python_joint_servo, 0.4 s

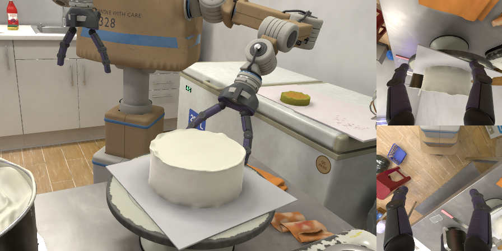R joints 124 -12 -105 81 -73 35 94, 346 7 1074, 0 0 -100, 0 100 0, 126, tips 0 -74 146, 0 74 147. L joints 42 77 -43 106 -51 -9 8, 468 421 970, 60 -25 -76, 21 97 -15, 126, tips 0 73 147, 0 -74 147. Torso joints 537. Camera 1149 550 1281, -89 -26 -37, -30 95 7
right.servo_j([2.164, -0.214, -1.827, 1.410, -1.278, 0.618, 1.642])
right.gripper.move(0.126)
right.move_thumb(0.000, -0.074, 0.146)
right.move_index(0.000, 0.074, 0.147)
left.servo_j([0.735, 1.349, -0.750, 1.847, -0.885, -0.150, 0.146])
left.gripper.move(0.126)
left.move_thumb(0.000, 0.073, 0.147)
left.move_index(0.000, -0.074, 0.147)
torso.move(0.537)

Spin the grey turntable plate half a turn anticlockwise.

right.servo_j([2.165, -0.216, -1.827, 1.409, -1.278, 0.619, 1.642])
left.servo_j([0.795, 1.272, -0.753, 1.611, -0.917, -0.091, 0.010])
